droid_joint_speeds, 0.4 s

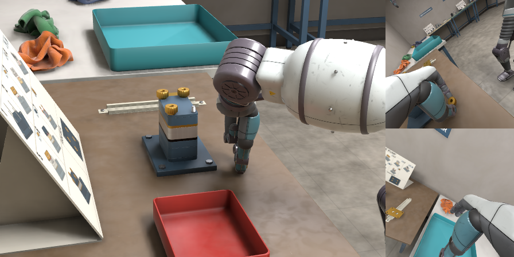R joints 29 106 -4 127 85 -58 42, 545 -429 444, 0 0 -100, 100 0 0, 119, tips 21 -14 152, 30 130 154, 6 130 155. L joints 47 50 -43 97 89 -72 -66, 593 233 22, 0 0 -100, 4 100 0, 8, tips 22 -37 153, 24 -76 155, 8 -56 78. Torso joints 524. Camera 837 1342 585, -12 -91 -40, -99 13 1

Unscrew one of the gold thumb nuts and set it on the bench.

[0.00, 0.00, 0.00, 0.00, 0.00, 0.00, 0.00, 0.00, 0.000, 0.000, 0.000, 0.000, 0.000, 0.000, 0.000, 0.000, 0.000, 0.00, 0.00, 0.00, 0.00, 0.00, 0.00, 0.00, 0.91, -0.005, 0.035, 0.008, -0.005, -0.030, 0.008, 0.000, 0.000, 0.000, 0.000]
